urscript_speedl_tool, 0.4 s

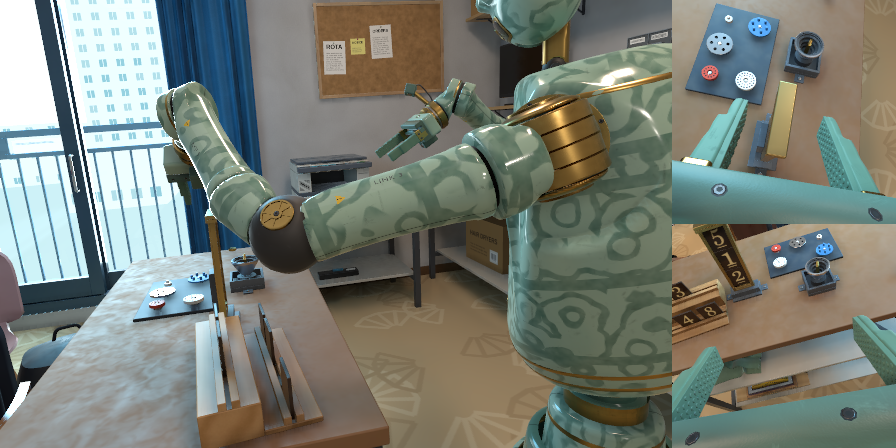R 114 79 1066, -83 54 -13, -15 1 99, 110. L -252 119 851, -15 71 69, 98 0 21, 60. Base. Camera 394, -1 22 98, 100 7 0

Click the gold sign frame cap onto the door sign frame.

speedl(in_tool([0.000, -0.001, 0.000, 0.00, 0.00, 0.00]), a=5) # right
rq_move(0) # right
speedl(in_tool([-0.036, 0.000, -0.167, 0.01, 0.02, 0.00]), a=5) # left
rq_move(117) # left
set_base([0.000, 0.000, 0.000])
